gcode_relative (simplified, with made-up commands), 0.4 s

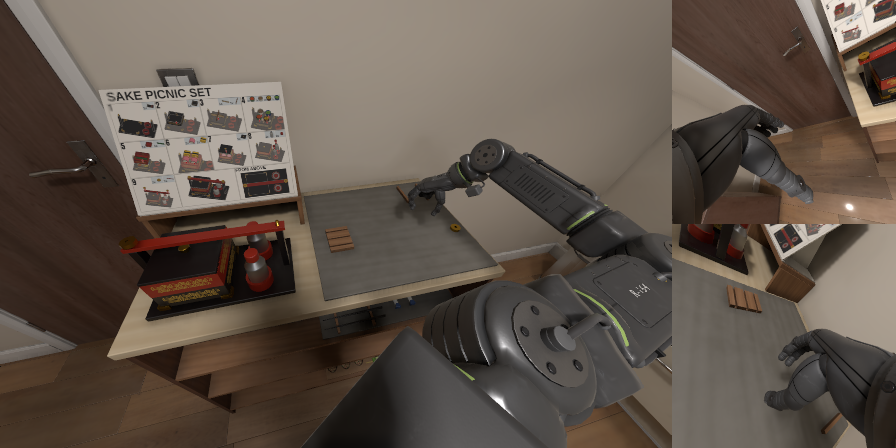R 310 -570 934, 0 1 -100, 97 25 1, 44, tips 12 11 104, 20 68 105, 6 68 105, -8 34 55, -18 33 50. L 428 341 1163, 0 0 -100, -100 0 0, 81, tips 13 10 103, 18 -89 104, 3 -90 105, -11 -90 102, -24 -88 86. Base. Head -42 43. Camera 112 -57 1330, 54 -50 -68, -67 -74 0

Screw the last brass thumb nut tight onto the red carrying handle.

T1 G91 G1 X-47.7 Y-73.3 Z-28.5 A0.0 B0.1 C0.6 S44.4
T2 G91 G1 X-0.2 Y-0.3 Z0.1
